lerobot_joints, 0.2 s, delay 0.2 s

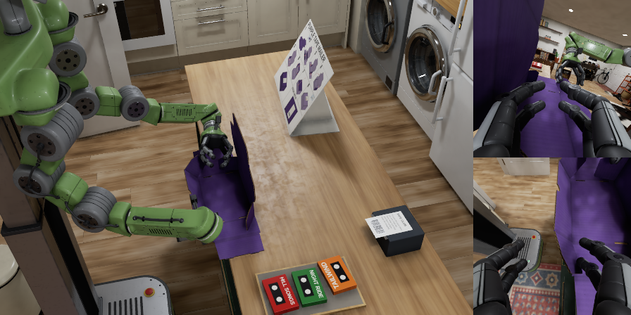R joints 23 -30 65 61 103 -151 43, 381 -151 921, -8 66 -75, 99 12 0, 87, tips 18 -52 146, 18 51 146, -18 50 147, -18 -51 146. L joints 16 3 51 15 129 -133 41, 489 83 969, -4 -100 -5, -96 2 27, 22, tips 19 19 146, 18 -19 147, -18 -19 147, -18 19 147. Torso joints 783. Base. Camera 367 -1218 2112, 11 75 -66, 98 -19 -5
{"right_j1.pos": 23.4, "right_j2.pos": -30.1, "right_j3.pos": 64.9, "right_j4.pos": 61.0, "right_j5.pos": 102.6, "right_j6.pos": -151.2, "right_j7.pos": 43.2, "right_grip.pos": 69, "right_thumb_x.pos": 18.2, "right_thumb_y.pos": -51.8, "right_thumb_z.pos": 146.4, "right_index_x.pos": 18.4, "right_index_y.pos": 51.0, "right_index_z.pos": 146.5, "right_middle_x.pos": -18.4, "right_middle_y.pos": 49.5, "right_middle_z.pos": 147.2, "right_ring_x.pos": -18.4, "right_ring_y.pos": -51.3, "right_ring_z.pos": 146.4, "left_j1.pos": 15.9, "left_j2.pos": 2.6, "left_j3.pos": 50.7, "left_j4.pos": 15.2, "left_j5.pos": 128.8, "left_j6.pos": -133.3, "left_j7.pos": 41.1, "left_grip.pos": 17, "left_thumb_x.pos": 18.6, "left_thumb_y.pos": 19.1, "left_thumb_z.pos": 146.5, "left_index_x.pos": 18.4, "left_index_y.pos": -18.9, "left_index_z.pos": 146.8, "left_middle_x.pos": -18.4, "left_middle_y.pos": -18.5, "left_middle_z.pos": 146.5, "left_ring_x.pos": -18.4, "left_ring_y.pos": 18.9, "left_ring_z.pos": 146.7, "t1.pos": 783.3, "forward.pos": 0.0, "left.pos": 0.0, "turn_left.pos": 0.0}

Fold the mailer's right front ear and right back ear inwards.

{"right_j1.pos": 27.8, "right_j2.pos": -16.3, "right_j3.pos": 62.6, "right_j4.pos": 46.9, "right_j5.pos": 106.1, "right_j6.pos": -152.5, "right_j7.pos": 42.8, "right_grip.pos": 77, "right_thumb_x.pos": 18.1, "right_thumb_y.pos": -57.7, "right_thumb_z.pos": 146.5, "right_index_x.pos": 18.4, "right_index_y.pos": 57.8, "right_index_z.pos": 146.5, "right_middle_x.pos": -18.4, "right_middle_y.pos": 57.3, "right_middle_z.pos": 146.3, "right_ring_x.pos": -18.4, "right_ring_y.pos": -57.5, "right_ring_z.pos": 146.5, "left_j1.pos": 16.0, "left_j2.pos": 4.1, "left_j3.pos": 48.8, "left_j4.pos": 13.7, "left_j5.pos": 129.6, "left_j6.pos": -133.9, "left_j7.pos": 41.6, "left_grip.pos": 18, "left_thumb_x.pos": 18.2, "left_thumb_y.pos": 19.2, "left_thumb_z.pos": 146.6, "left_index_x.pos": 18.4, "left_index_y.pos": -19.2, "left_index_z.pos": 146.9, "left_middle_x.pos": -18.4, "left_middle_y.pos": -21.6, "left_middle_z.pos": 146.6, "left_ring_x.pos": -18.4, "left_ring_y.pos": 18.9, "left_ring_z.pos": 146.8, "t1.pos": 782.8, "forward.pos": -0.1, "left.pos": 0.0, "turn_left.pos": 0.0}
